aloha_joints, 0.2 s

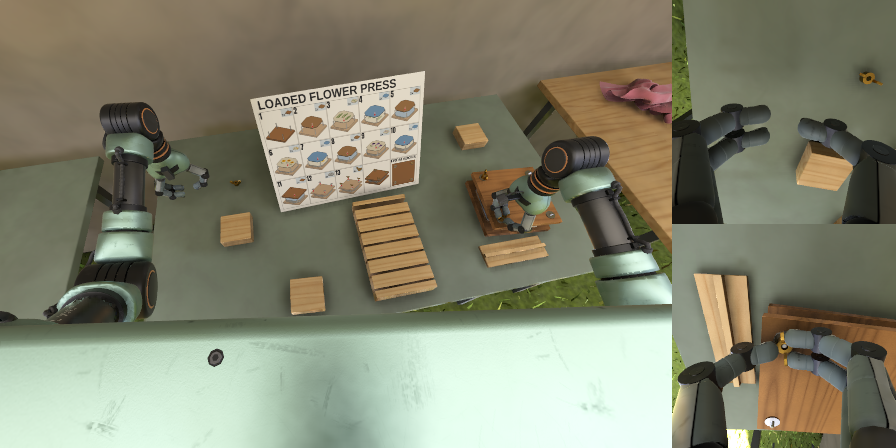R joints 3 44 100 45 -100 -7, 427 -444 64, 0 0 -100, 97 24 0, 6, tips 0 -14 130, 12 9 131, -12 10 131. L joints 25 21 83 20 -109 108, 533 376 73, 0 0 -100, 35 -94 0, 24, tips 0 21 130, 12 -20 131, -12 -20 131. Torso joints 742. Base. Camera 116 -2 683, 45 -1 -89, -3 -100 0
[0.439, 0.367, 1.454, 0.352, -1.899, 1.883, 0.19, 0.000, 0.021, 0.130, 0.012, -0.020, 0.131, -0.012, -0.020, 0.131, 0.052, 0.775, 1.750, 0.787, -1.753, -0.119, 0.05, 0.000, -0.014, 0.130, 0.012, 0.009, 0.131, -0.012, 0.010, 0.131, 0.742, 0.000, 0.000, 0.000]

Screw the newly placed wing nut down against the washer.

[0.439, 0.366, 1.455, 0.351, -1.900, 1.884, 0.19, 0.000, 0.021, 0.130, 0.012, -0.020, 0.131, -0.012, -0.020, 0.131, 0.042, 0.775, 1.748, 0.785, -1.734, 0.089, 0.00, 0.000, -0.010, 0.127, 0.012, 0.006, 0.129, -0.012, 0.007, 0.129, 0.742, 0.000, 0.000, 0.000]
